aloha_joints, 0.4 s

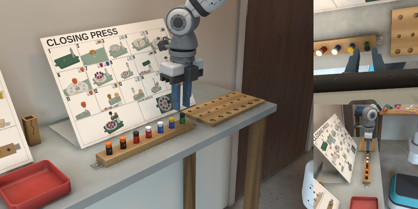R joints -40 26 105 -1 48 29, 462 330 72, 3 1 -100, 19 -98 -1, 25. Torso joints 398. Camera -276 777 424, 83 -42 -38, -46 -89 -3
[-0.693, 0.448, 1.830, -0.015, 0.833, 0.508, 0.23, 0.398]

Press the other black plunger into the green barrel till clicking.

[-0.877, 0.331, 1.914, -0.249, 0.695, 0.839, 0.63, 0.398]
